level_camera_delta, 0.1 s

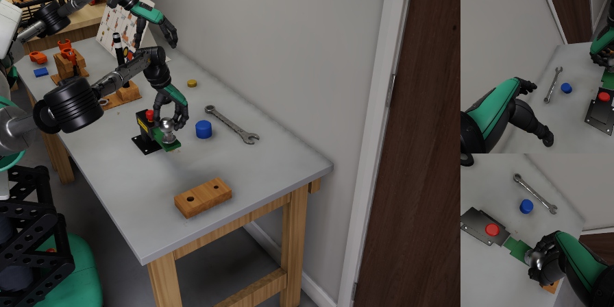R -224 777 1176, -32 91 -26, 77 41 50, 38, tips 14 22 124, 21 73 125, 4 77 125, -13 70 122, -27 72 110. L -267 644 1430, 0 100 0, -100 0 4, 96, tips 15 12 123, 21 -106 124, 4 -106 125, -13 -107 122, -28 -104 102. Base. Camera 946, -3 61 79, 100 4 0

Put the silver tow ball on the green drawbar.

R499499504499558500485t506524494i499485496m500488497r500497499l500500500 L499500500500500500500 B500500500
